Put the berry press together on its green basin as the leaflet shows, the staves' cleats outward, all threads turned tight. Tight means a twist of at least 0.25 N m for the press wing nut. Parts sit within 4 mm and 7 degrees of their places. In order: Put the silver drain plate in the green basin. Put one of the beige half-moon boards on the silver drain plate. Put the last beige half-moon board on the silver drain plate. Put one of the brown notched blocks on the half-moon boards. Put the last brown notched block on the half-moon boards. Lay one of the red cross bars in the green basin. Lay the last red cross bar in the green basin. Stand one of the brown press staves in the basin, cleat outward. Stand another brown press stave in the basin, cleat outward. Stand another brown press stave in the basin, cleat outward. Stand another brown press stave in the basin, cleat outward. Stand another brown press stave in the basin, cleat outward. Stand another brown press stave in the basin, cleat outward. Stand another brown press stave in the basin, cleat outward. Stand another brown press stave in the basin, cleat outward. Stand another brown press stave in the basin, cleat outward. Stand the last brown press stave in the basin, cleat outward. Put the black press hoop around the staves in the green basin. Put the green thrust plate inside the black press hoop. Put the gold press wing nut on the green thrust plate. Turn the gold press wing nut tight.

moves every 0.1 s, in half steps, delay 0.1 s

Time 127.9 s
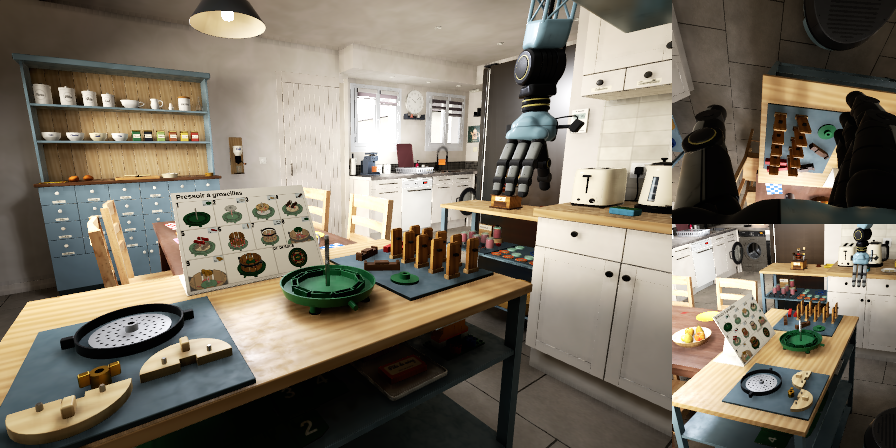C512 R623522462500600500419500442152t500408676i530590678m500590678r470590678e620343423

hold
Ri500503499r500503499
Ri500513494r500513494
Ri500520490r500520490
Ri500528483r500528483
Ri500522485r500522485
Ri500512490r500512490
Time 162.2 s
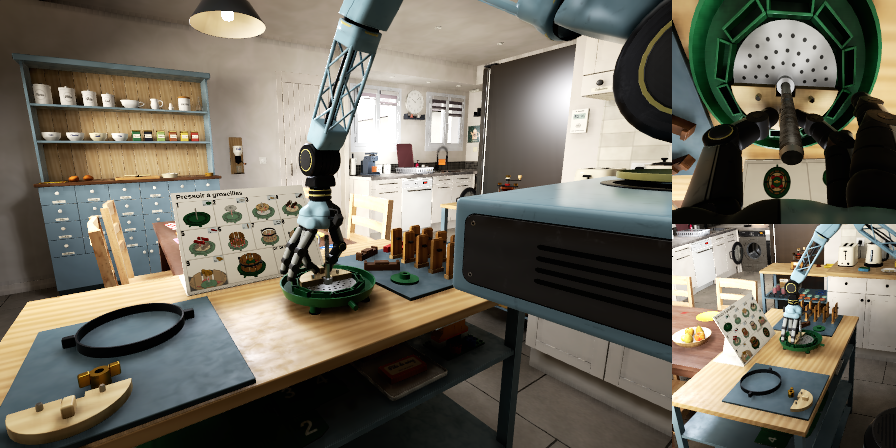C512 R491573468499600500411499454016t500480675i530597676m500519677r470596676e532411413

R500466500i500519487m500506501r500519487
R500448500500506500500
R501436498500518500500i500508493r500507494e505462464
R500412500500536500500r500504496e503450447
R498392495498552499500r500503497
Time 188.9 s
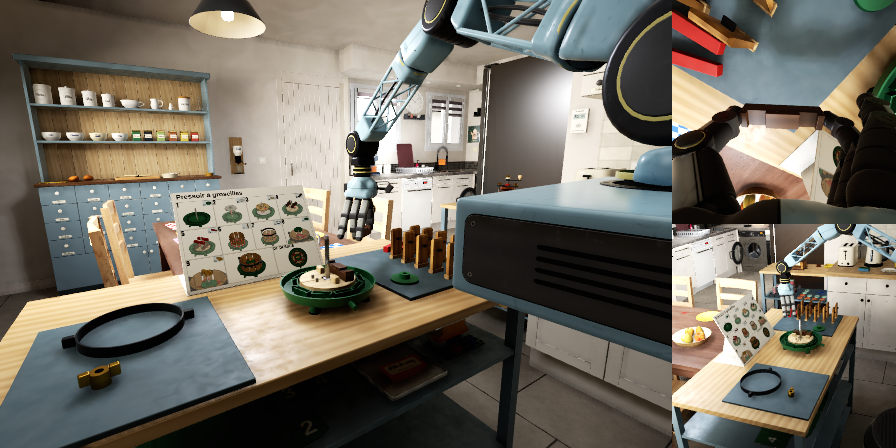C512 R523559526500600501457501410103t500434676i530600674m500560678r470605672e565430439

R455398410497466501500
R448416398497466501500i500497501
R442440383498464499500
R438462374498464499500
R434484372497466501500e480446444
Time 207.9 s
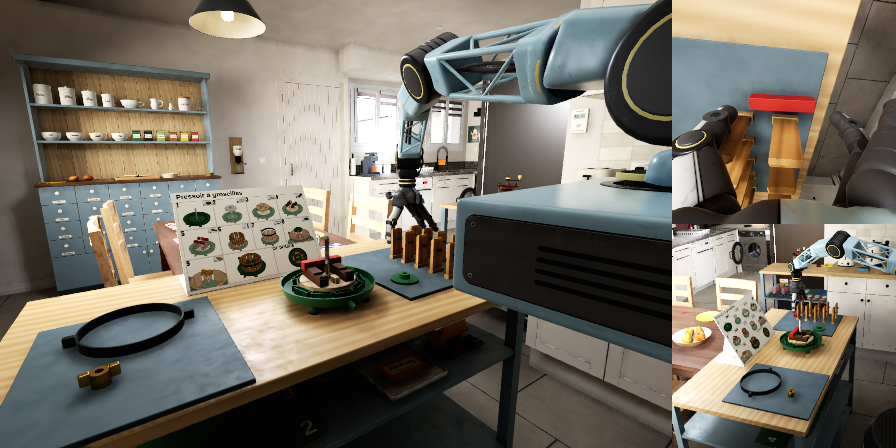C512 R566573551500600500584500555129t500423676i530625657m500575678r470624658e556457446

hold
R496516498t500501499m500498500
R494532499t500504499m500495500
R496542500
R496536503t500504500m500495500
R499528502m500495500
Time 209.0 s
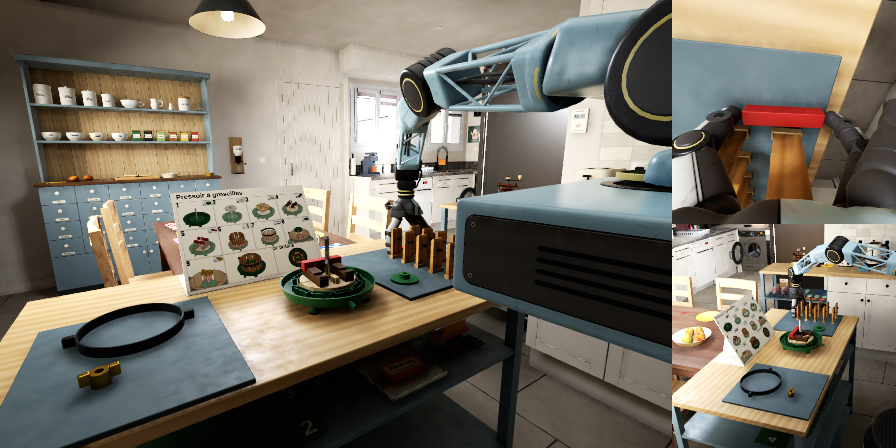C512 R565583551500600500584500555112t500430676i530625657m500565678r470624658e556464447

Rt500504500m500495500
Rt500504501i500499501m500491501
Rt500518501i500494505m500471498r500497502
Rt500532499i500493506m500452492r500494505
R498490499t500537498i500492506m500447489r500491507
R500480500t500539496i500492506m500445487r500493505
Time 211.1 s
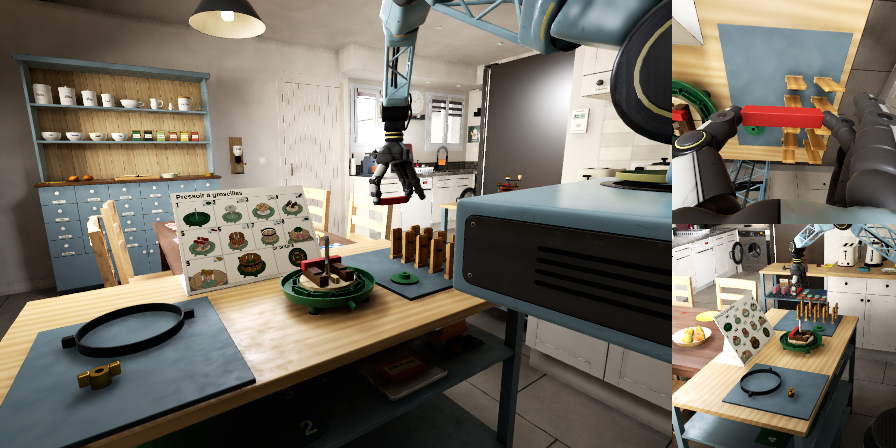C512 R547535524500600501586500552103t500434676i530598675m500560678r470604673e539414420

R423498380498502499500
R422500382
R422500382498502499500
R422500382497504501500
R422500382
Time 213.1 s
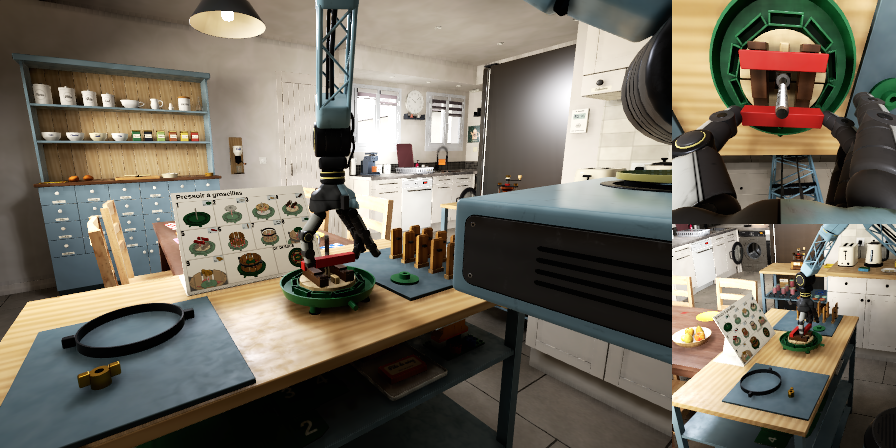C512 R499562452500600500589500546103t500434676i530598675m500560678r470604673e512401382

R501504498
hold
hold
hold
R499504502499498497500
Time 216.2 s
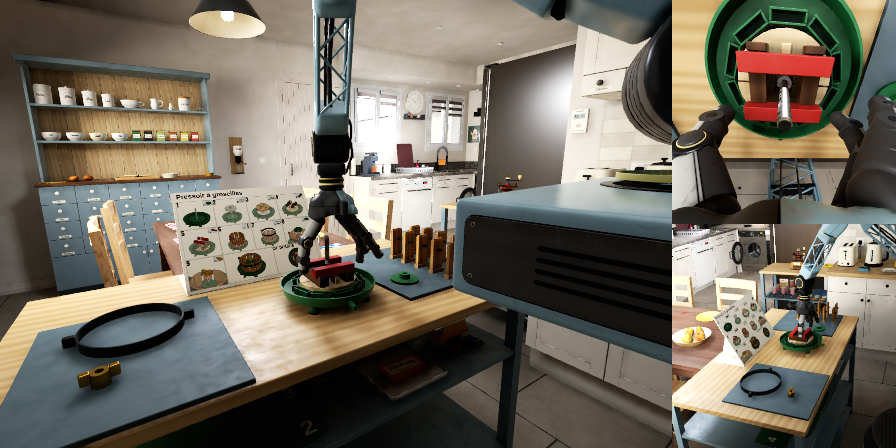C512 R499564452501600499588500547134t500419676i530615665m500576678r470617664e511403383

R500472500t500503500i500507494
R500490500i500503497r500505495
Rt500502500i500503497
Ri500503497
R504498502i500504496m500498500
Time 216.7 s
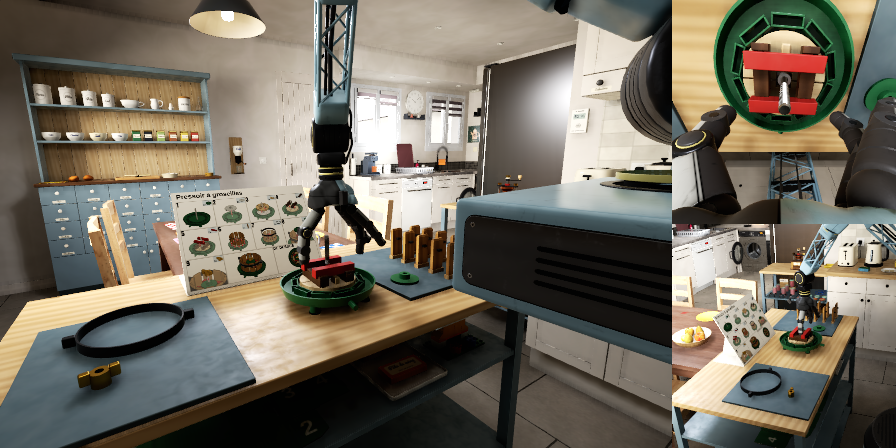C512 R499559452501600499588499547130t500422676i530620661m500576678r470623658e512400380

R514488507t500504500m500495500
R530474516t500507500m500491500r500501500
R555454529t500510499m500489500
R576440540498502499500t500509499m500489500
R594436552498514499500t500507500m500489500
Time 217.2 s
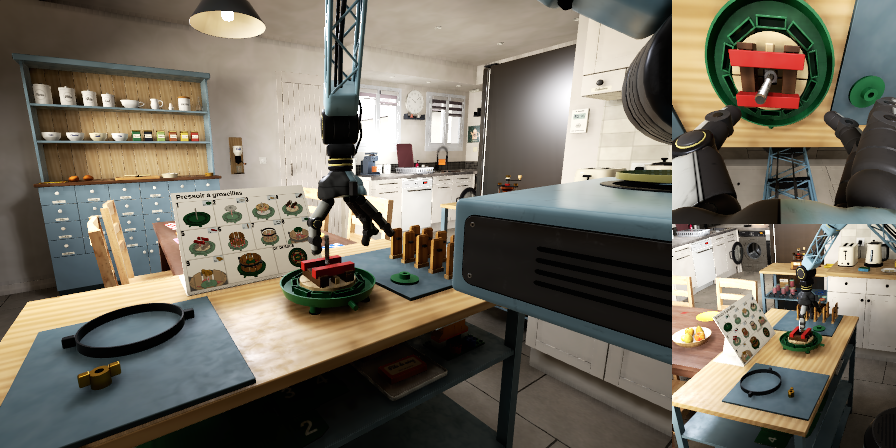C512 R507552456501600499588499547112t500430676i530619662m500566678r470625656e516397381

R606440561501532498500t500506500m500489500
R613452564501560498500t500506500m500488500
R617464565501584498500t500508500m500488500e506510523
R617480565500594496500t500509500m500488500e493526535
R618490567500596496500t500509500m500488500e492536545
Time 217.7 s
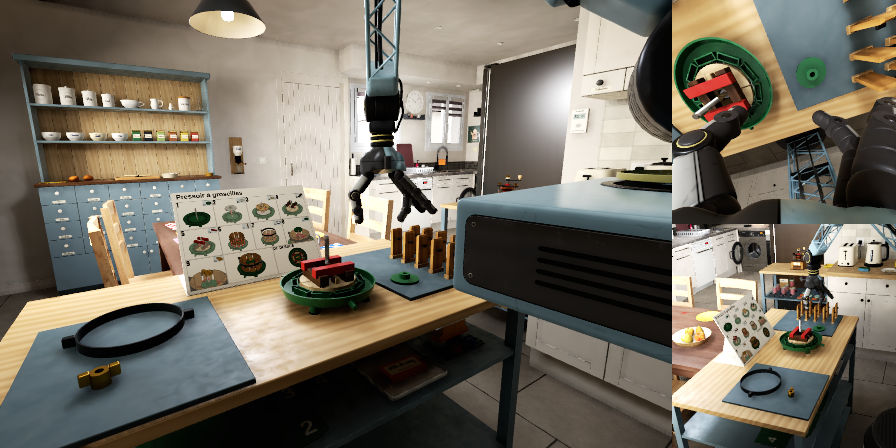C512 R535540471501600499600499502086t500439676i530619662m500549678r470625657e525393385

R620496568500596496500t500509500m500488500
R622500569500596496500t500509500m500488500
R617510566500594496500t500509500m500488500
R608524562499586497500t500510500m500489500
R586546548501558498500t500511500m500495500
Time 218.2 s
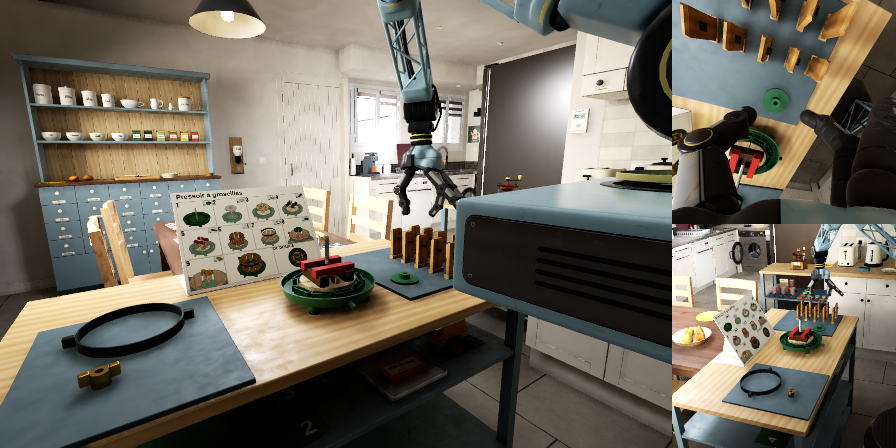C512 R565540488503600496567495426056t500451676i530619662m500531678r470625657e525404400

R558560531501526498500t500512500m500496500
R532554517t500512500
R516538508t500512500m500499500
R509524505t500503499m500494499
R504520502t500512496i500502498m500480493r500497503
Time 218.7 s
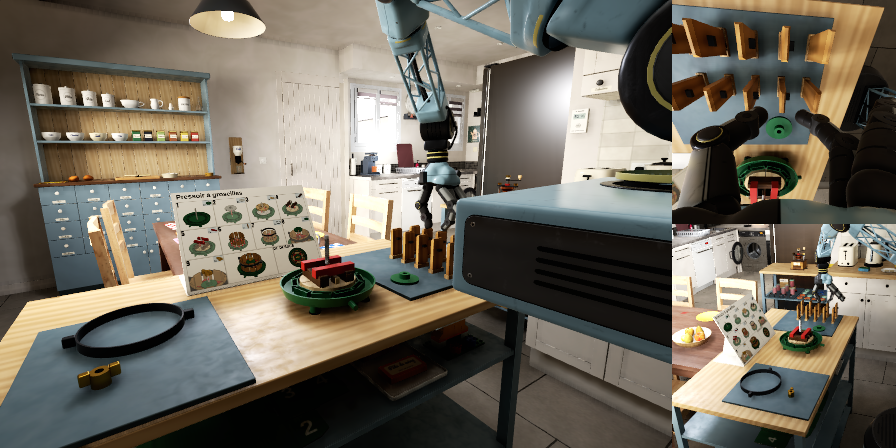C512 R577552495503600495552495415035t500467676i530619662m500526678r470625657e528416414

R502518501t500502500i500505495m500501500r500499500
R500516500t500503500m500500499
R501510498t500500502i500505496m500511504r500502498
Rm500506502
Ri500505496
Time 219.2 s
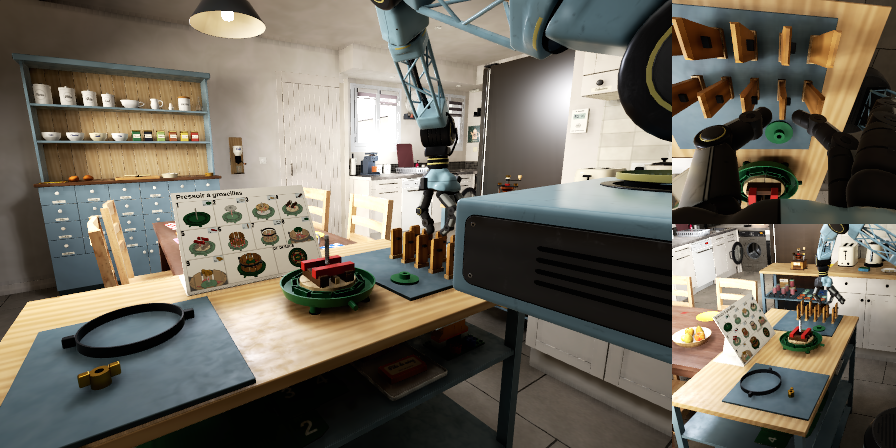C512 R577556495503600496552495415028t500471676i530620661m500522677r470624657e528418416

Ri500504496
hold
Ri500503497
Ri500505496
Ri500503497
R500502500t500502500m500498500
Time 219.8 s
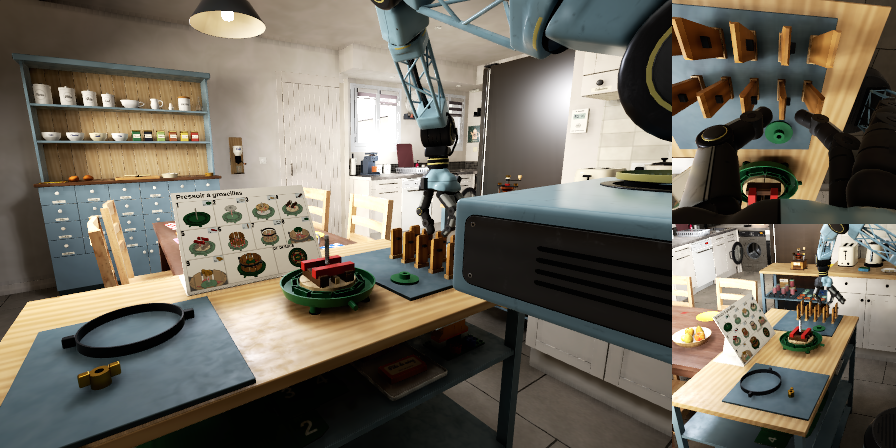C512 R577556495503600496552495415030t500472676i530622659m500525678r470625656e528418416

R501514503t500506500i500501499m500495500
R501528503
R501536503t500506500m500495500e495524513
R500534500t500506500m500495500e495522513
R500526500t500506500m500495500
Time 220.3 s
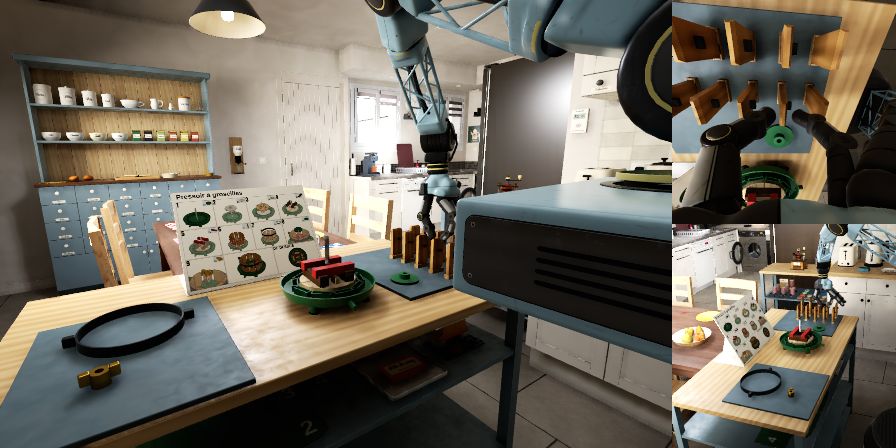C512 R577560495503600495552495415020t500477676i530625657m500521678r470625656e528421418

R500518500t500506500m500495500
R500510500t500506500m500495500
Rt500505500m500495500
Rt500501500m500499500
Rt500511495i500496503m500482492r500496503
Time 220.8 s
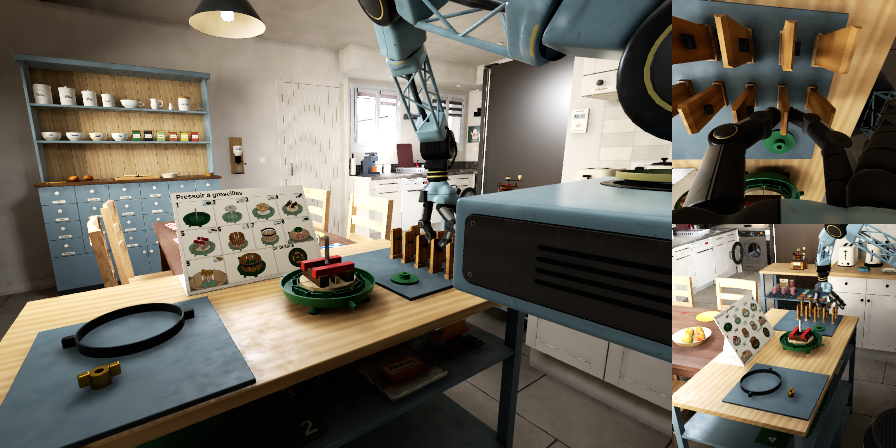C512 R577565495503600496552495415007t500485676i530625657m500515679r470625656e528424420

Rt500522488i500493506m500466480r500493506
Rt500530482i500493506m500455470r500493506
Ri500492506m500457472r500492506
R500498500t500529484i500492506m500456472r500492506
R500488500i500492506r500492506
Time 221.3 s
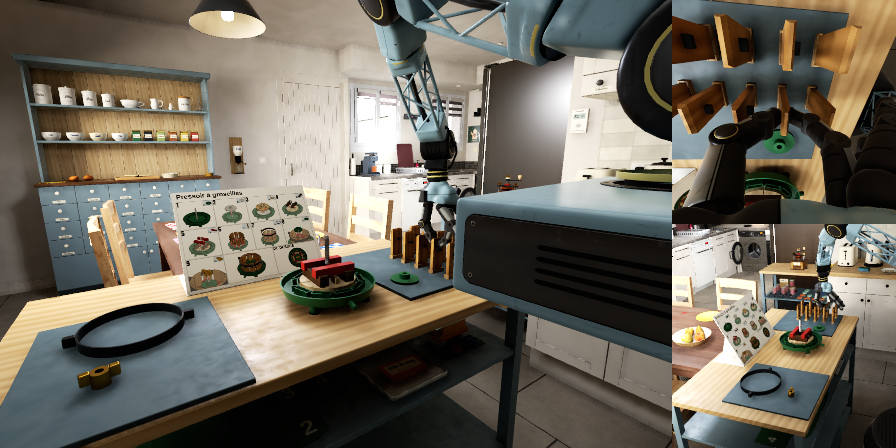C512 R577565495503600496552495415003t500487675i530617663m500513677r470617663e528424420

R499478502i500492505r500492505
R497472501i500492505r500492505
R494472499500498500500i500492505r500492505
R490464497500482500500i500492505r500492505
R480454494500462500500i500492504r500492504
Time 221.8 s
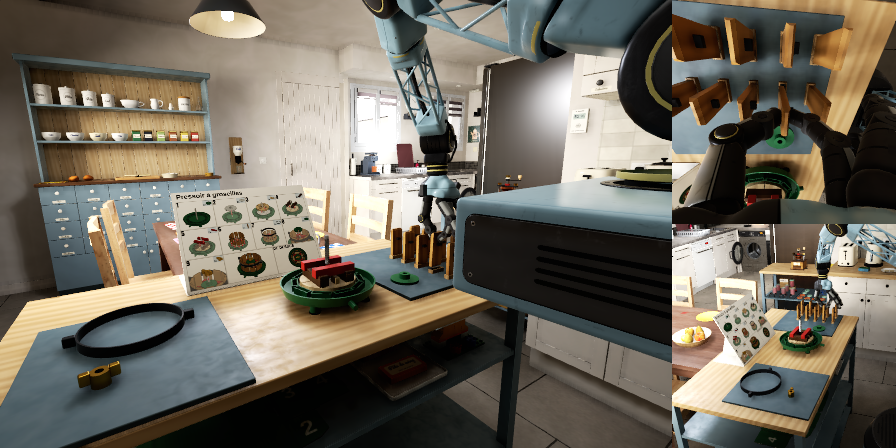C512 R577560495503600496553495415003t500487675i530605671m500513677r470605671e528421418

R456450490500440500500
R427456484500424500500r500496502
R401472482498412499500t500528485i500496501r500496502
R391488479498406499500
R387500478498406499500e481476458
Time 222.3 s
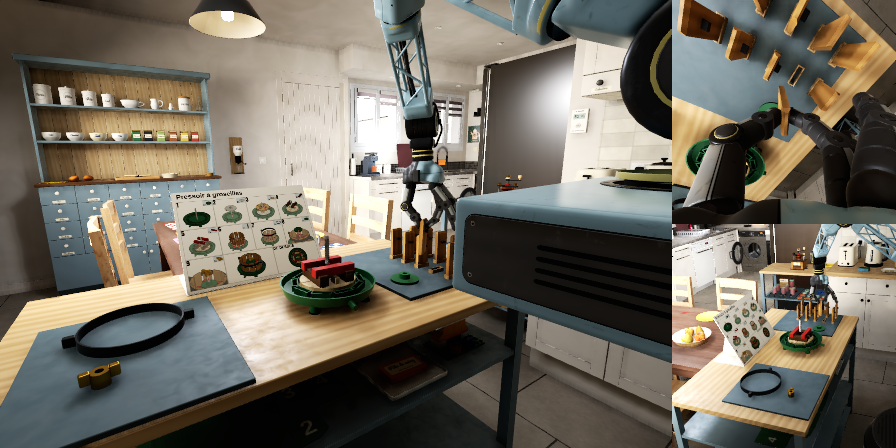C512 R563549492505600498589495455003t500487675i530597675m500513677r470597676e527409408

R387500479500406500500e482478461
R388500477500408500500e487478466
R388500477500408500500
R390500478500406500500
R388500477500406500500
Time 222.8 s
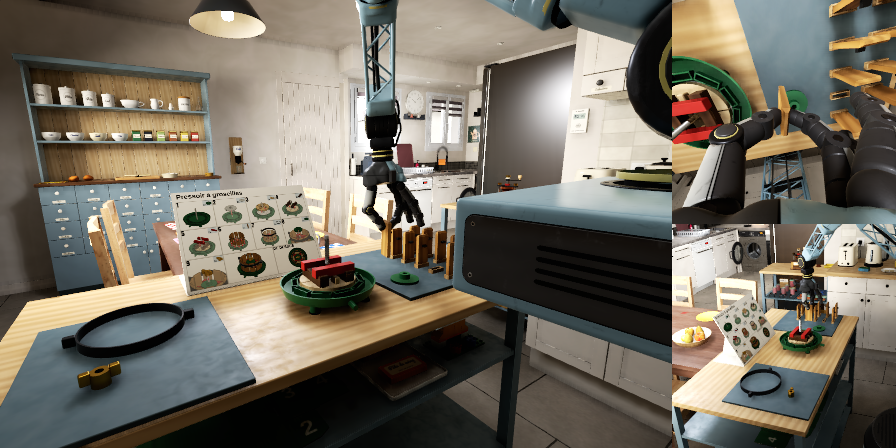C512 R534549487506600502593494536003t500487675i530594676m500513677r470595677e524404399

R387498479502408501500
R391500479501410503500
R406502482499420502500
R426504486500436500500
R448508491502456501500
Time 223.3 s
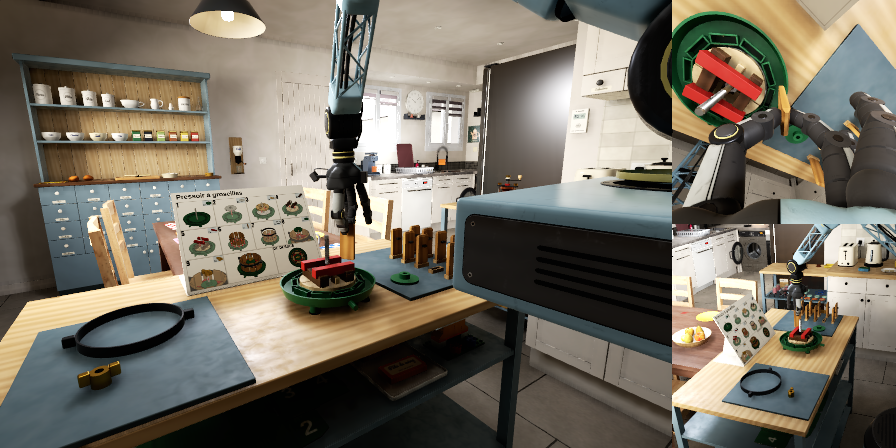C512 R506550482503600506539493592003t500487675i530594676m500513677r470595677e523401395

R470512493499472502500
R487514495499486502500
R490516497499492502500
R493518496
R496516500
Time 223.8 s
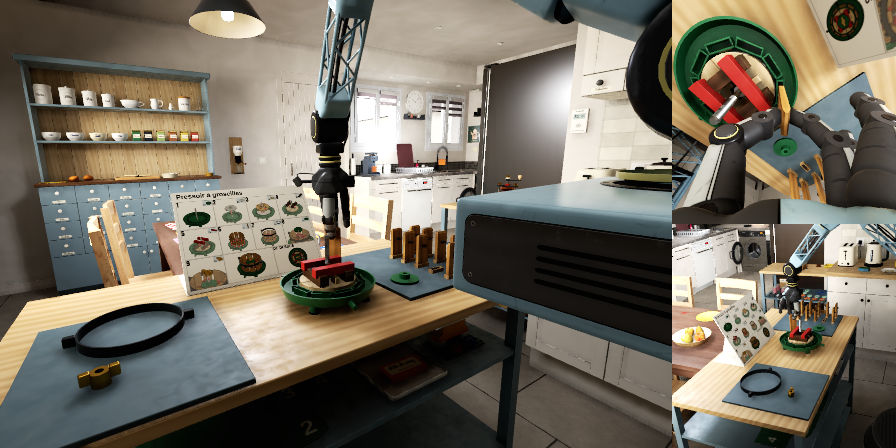C512 R498552480501600507514493599003t500487675i530594676m500513677r470595677e523402397

R501510503
hold
hold
hold
hold
R501500498501500498500
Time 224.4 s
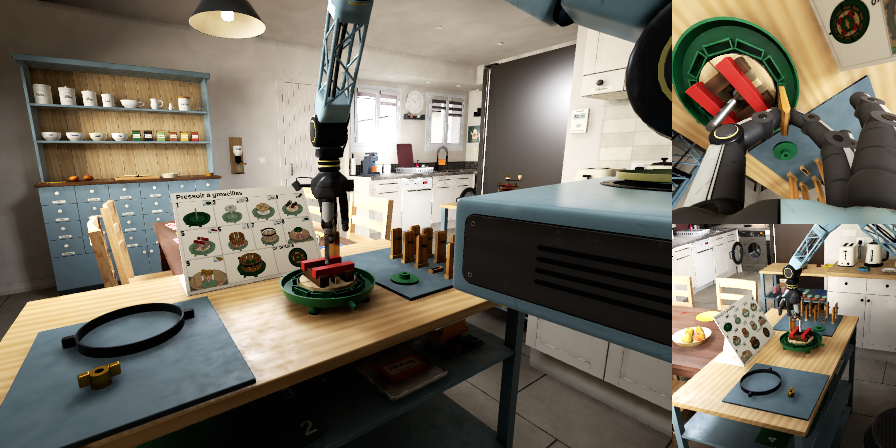C512 R498555480500600507514493599003t500487675i530594676m500513677r470595677e523403398

R501500498504500497500
R499502497505500496500
hold
R499502497502502496500
R502504501
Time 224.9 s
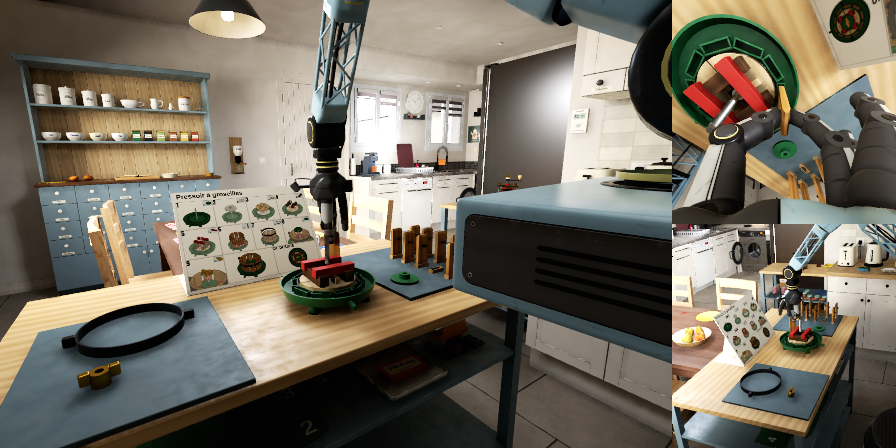C512 R497555480503600509514491599003t500487675i530594676m500513677r470595677e520404396

R500506500
R500506500
R501508498
R501508498
R500514500
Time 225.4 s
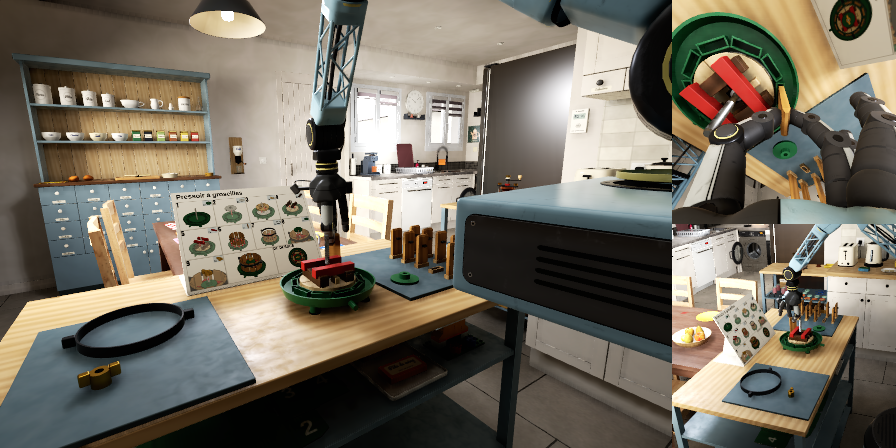C512 R498556480504599509515490598003t500487675i530594676m500513677r470595677e519405396

R500520500
R503524499
R505528498
R505528498
hold
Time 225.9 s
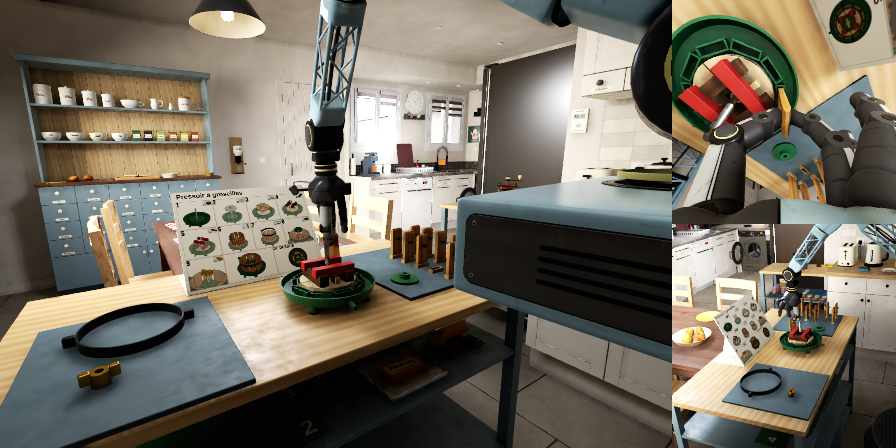C512 R497557480503599510514490598002t500488674i530594676m500513677r470594677e519405396

hold
hold
R508512498
R508502498
R505492498
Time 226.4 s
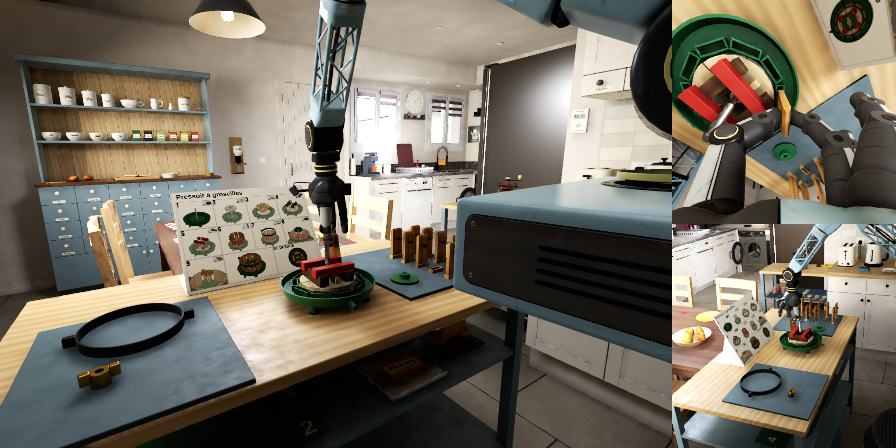C512 R497557480504599510515490598002t500488674i530594676m500513677r470594677e518405396

R503484499
R500484500
hold
hold
hold
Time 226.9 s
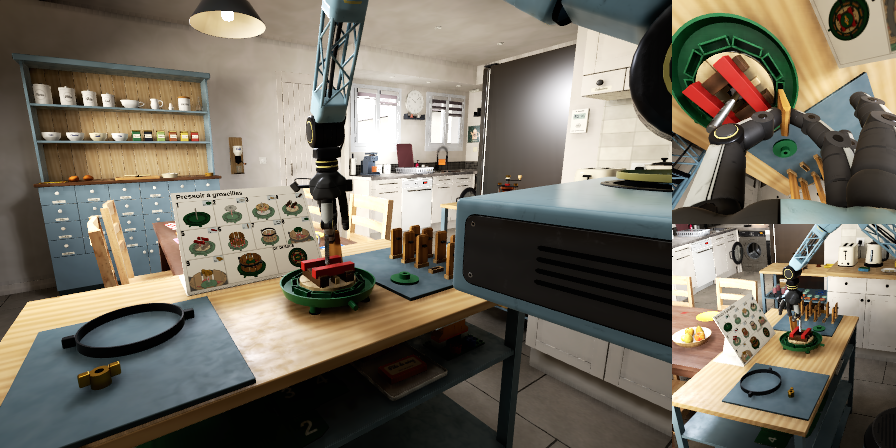C512 R498555480504600509515490598003t500487675i530594676m500513677r470594677e520404395

hold
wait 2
R500500500501500503500
R500500500502500505500
R500500500502500505500
R500500500502500505500
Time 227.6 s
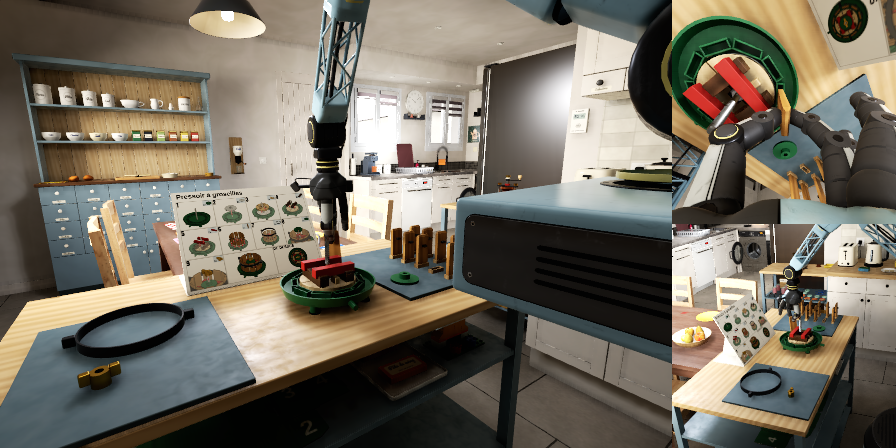C512 R497555480502599510515490598003t500487675i530594676m500513677r470594677e521403396

R500500500502500505500
R501500498502500505500
R501502498
R501506498
R500508500
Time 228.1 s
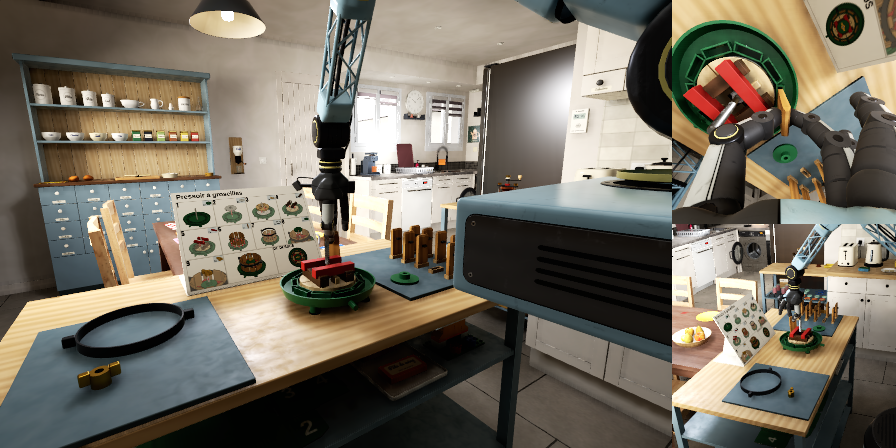C512 R497555479498599511515489598003t500487675i530594676m500513677r470594677e523402396

R500506500
R500506500
R500508500
R502512501
R502516501
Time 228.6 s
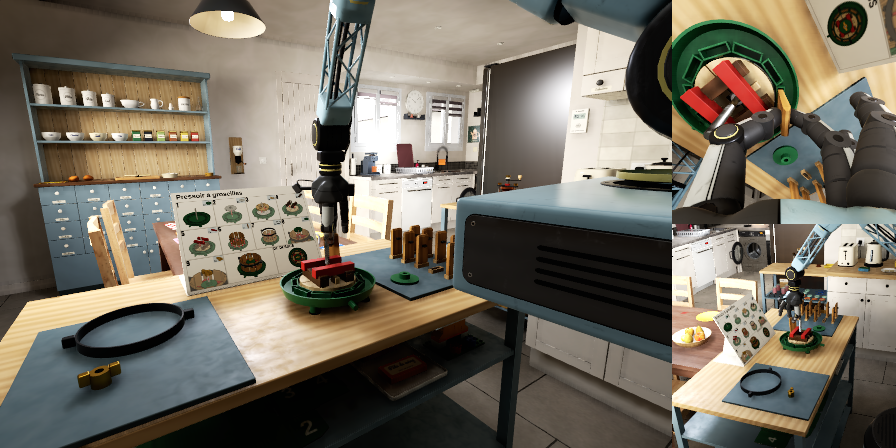C512 R497557480498599511515489598003t500487675i530594676m500513677r470594677e523403397

R503522499
R503526499
hold
hold
hold
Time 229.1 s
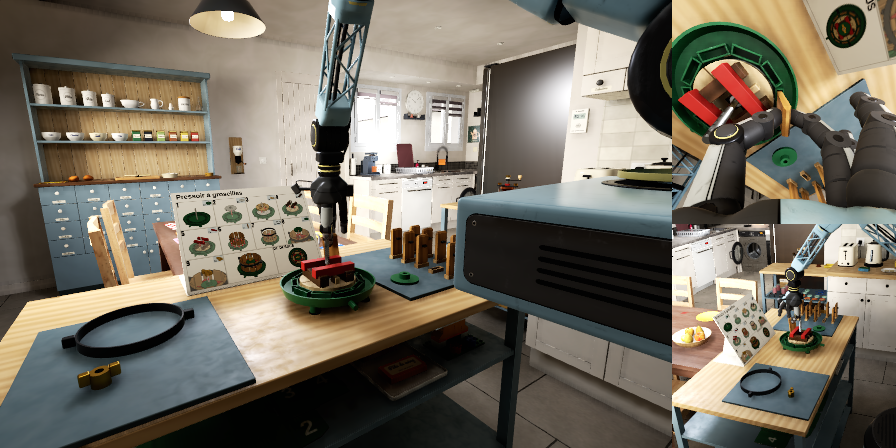C512 R496557480498599512515489598002t500488674i530594676m500513677r470594677e522403398

R505514498
R504506497
R500496500499500502500
R500488500
R502488501502500505500
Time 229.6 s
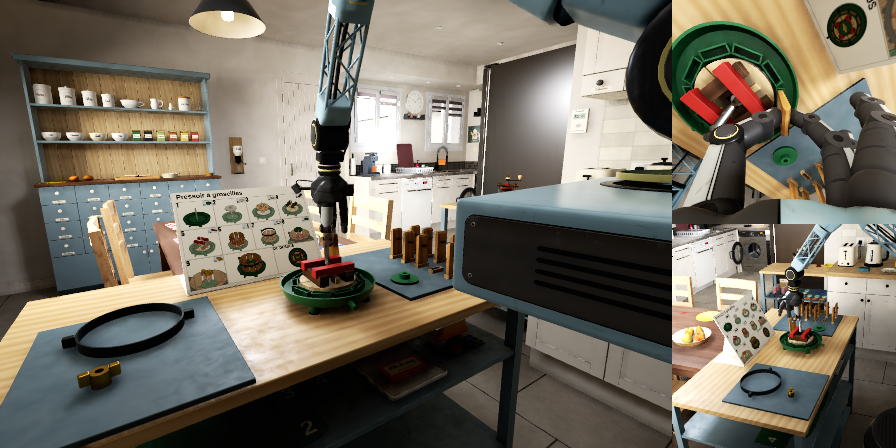C512 R497557480498599511515489598003t500487675i530594676m500513677r470594677e523403397

R505490498502500508500
R508496498503498511500
R508496498503498511500
R505502498501500507500
R502506501
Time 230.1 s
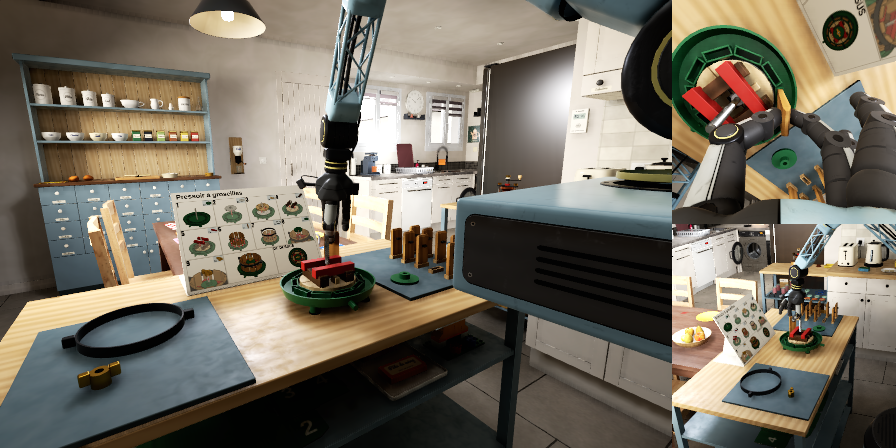C512 R498555480491599514515488598003t500487675i530594676m500513677r470594677e529399398

hold
hold
hold
hold
hold
R501498498
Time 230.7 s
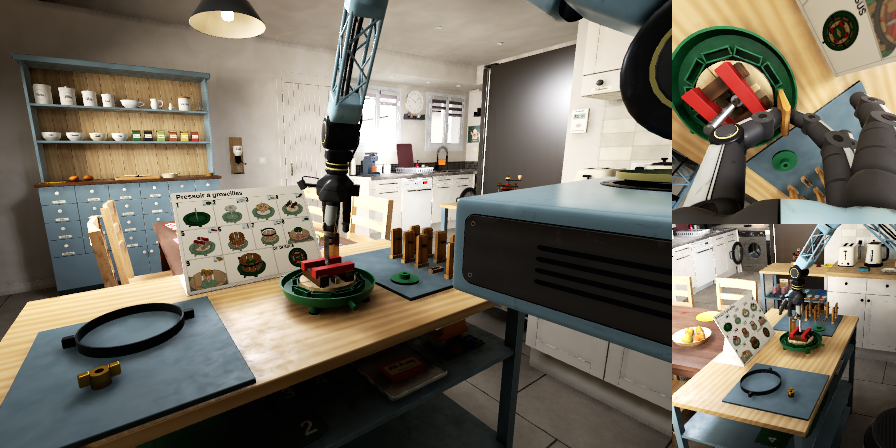C512 R498556480490599513516488598003t500487675i530594676m500513677r470594677e530399400

R504498497
R505498498
hold
hold
R500502500
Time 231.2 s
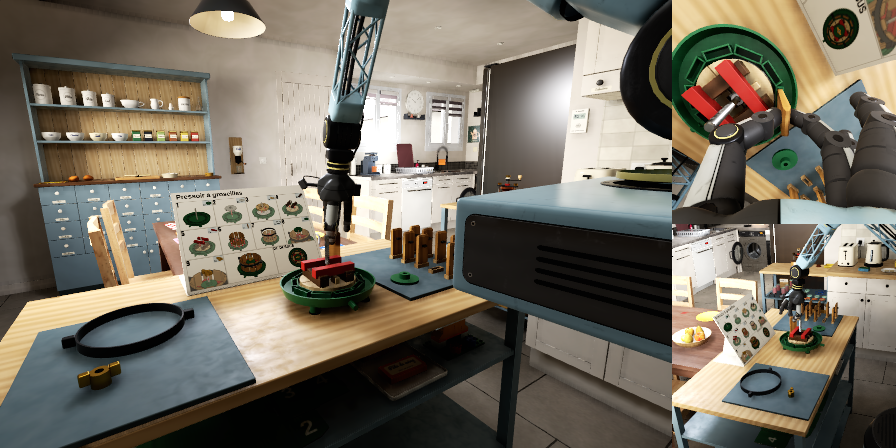C512 R498556479490599513516488598003t500487675i530594676m500513677r470594677e531399399

R500504500
R502506501
R503508499
R501510498
R500512500
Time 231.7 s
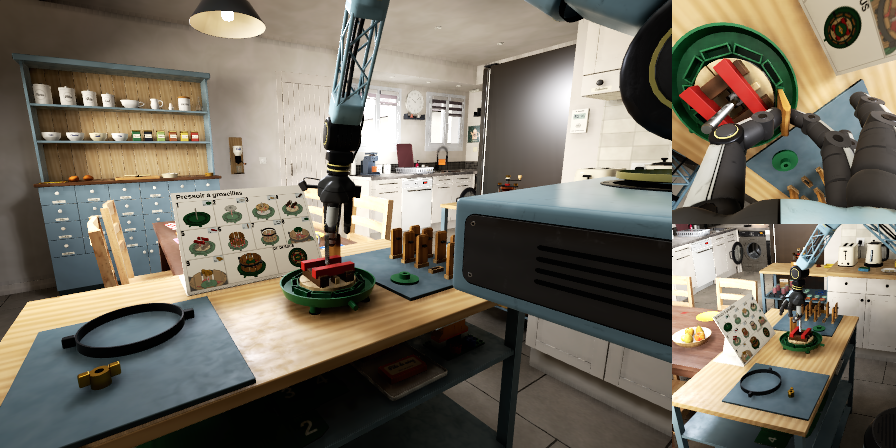C512 R499557479490599513516488598003t500487675i530594676m500513677r470594677e531400400

R499514502
R500514500
R500512500
R501508498
hold
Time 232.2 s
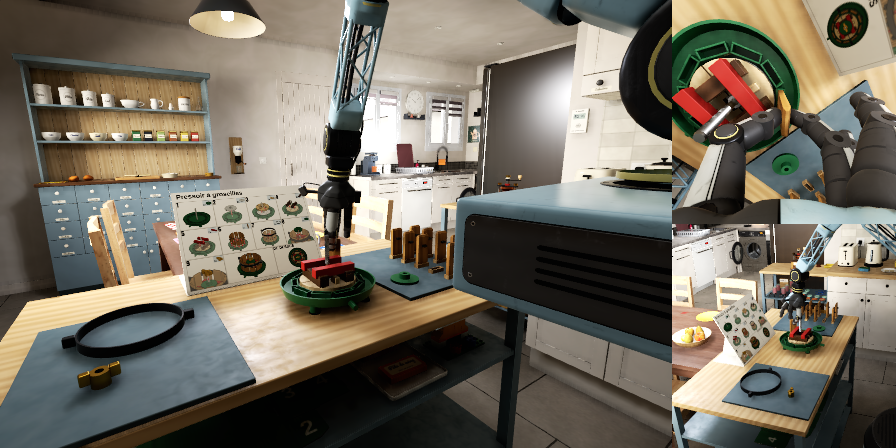C512 R498560479490599513516488598003t500487675i530594676m500513677r470594677e530401402

hold
Rt500515493m500476488
R500500500t500500499m500499500
Rt500499500m500500501
Rm500500499
Rt500499500m500500499
Rt500499500i500502499m500500499r500502499
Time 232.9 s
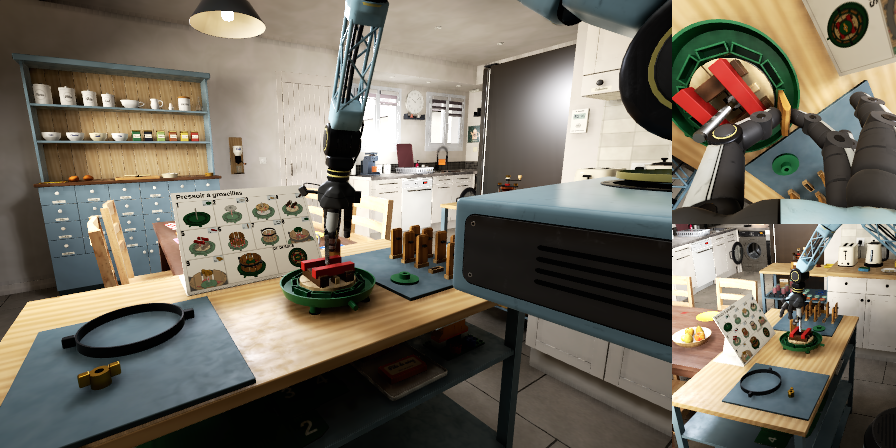C512 R498560479490599513516488598007t500485675i530594676m500516678r470594677e530402402

Rt500494500i500506498m500504500r500506497
R500498500t500489500i500518491m500509500r500517491
R501492503t500487500i500520489m500511500r500517490
R502484505t500491500i500518488m500507500r500516490
R500472504t500494501i500514490r500514490
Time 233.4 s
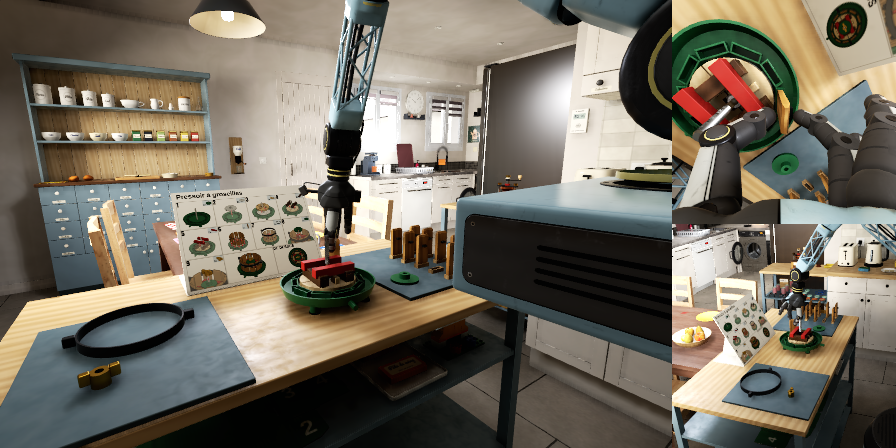C512 R499559480490599513516488598026t500475675i530612667m500525678r470610668e530401402

R501460503500498500500t500498501i500510492r500512491
R505444507500492500500
R518438517499486497500r500504496
R547456548497478496500
R579482578496470495500i500501499r500502498
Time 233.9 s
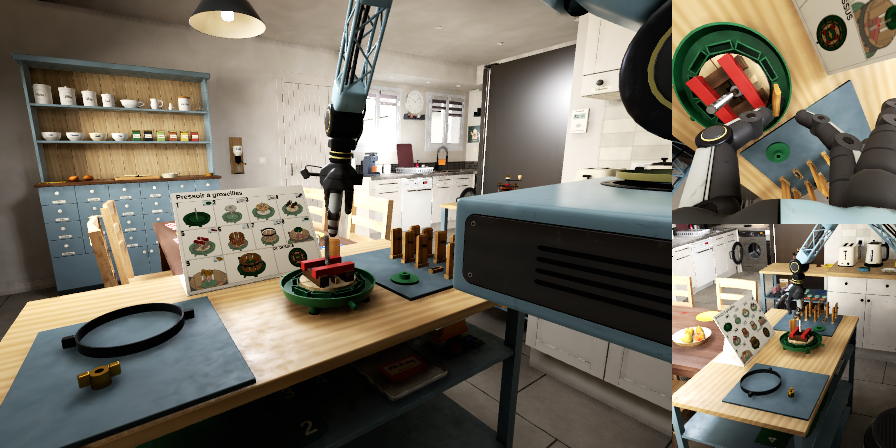C512 R501547482490599512509488599031t500471676i530624658m500526678r470622659e534396398

R601500601494466494500e558530569
R606502604497464494500
R603500600498464495500r500504496
R605502601499464493500r500504496
R606508604499464493500
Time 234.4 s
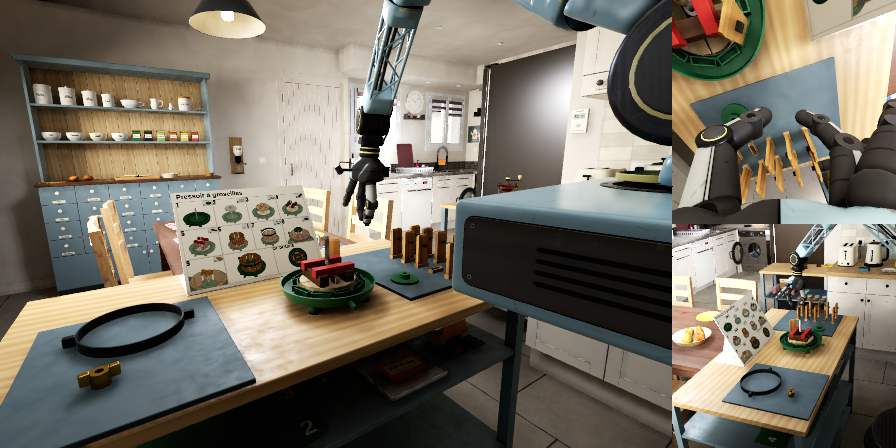C512 R526546507493600506477492597031t500471676i530625657m500526678r470622660e548402413

R600516601499466493500
R589522588498468495500
R576524574500474496500
R555520554502482496500
R534514534502488496500
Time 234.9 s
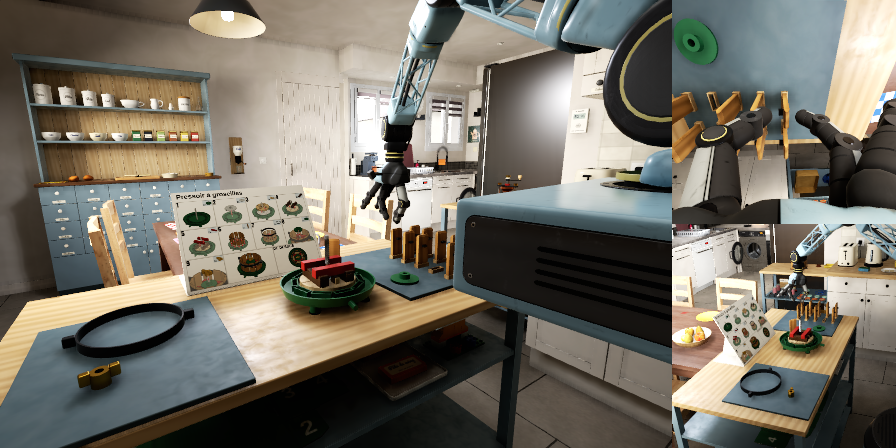C512 R550551529497600503451496587031t500471676i530625657m500526678r470622660e562416430

R519512519
R512514511
R508516506
R504516502
R500510500
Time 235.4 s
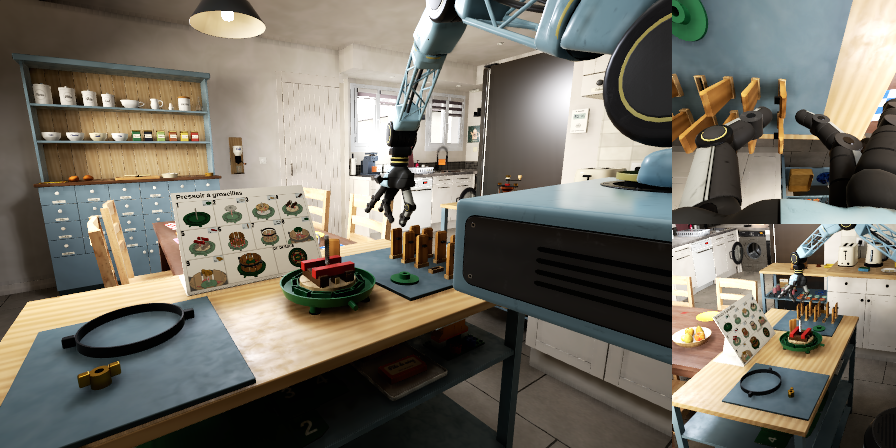C512 R554555533498600504448496585031t500471676i530625657m500526678r470622660e565422434

R500504500
hold
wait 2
R501514498t500504500m500497501r500503497
R499528497t500505500m500496501
R499540497t500505500m500495500
